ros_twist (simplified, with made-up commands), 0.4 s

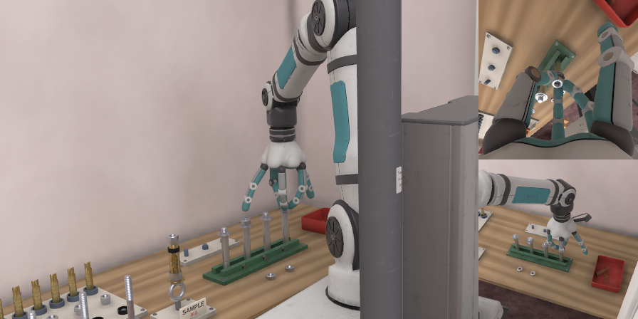R 424 -257 938, 0 0 -100, -92 38 0, 15, tips 0 -16 146, 90 -29 145, 8 12 146, -9 13 146, -89 -29 145. Camera -417 850 1337, 65 -73 -20, -76 -65 -5

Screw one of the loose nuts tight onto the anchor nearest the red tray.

twist: {linear: {x: 0.001, y: 0.000, z: 0.001}, angular: {x: 0.00, y: 0.00, z: 1.36}}
gripper: {position: 0.018}
thumb: {thumb_x: 0.000, thumb_y: -0.015, thumb_z: 0.006}
index: {index_x: 0.000, index_y: 0.000, index_z: 0.000}
middle: {middle_x: 0.009, middle_y: 0.009, middle_z: 0.006}
ring: {ring_x: -0.005, ring_y: 0.012, ring_z: 0.006}
little: {little_x: 0.000, little_y: 0.000, little_z: 0.000}
